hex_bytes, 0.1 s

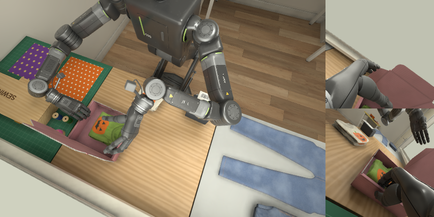R -412 724 266, 18 97 -13, 90 -22 -37, 6, tips 16 39 123, 21 59 125, 4 60 125, -12 60 122, -28 59 109. L -195 492 103, -91 39 -16, -20 -9 98, 96, tips 15 9 124, 21 -103 125, 4 -104 125, -12 -104 121, -28 -102 104. Base. Camera 779, -1 93 37, 100 1 0

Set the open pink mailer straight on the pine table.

800800800800800800FFF80080080080080080080080080080080080080080080081B8477EF8567B88D50958017D980480080080080080080080080C800800800800800800800
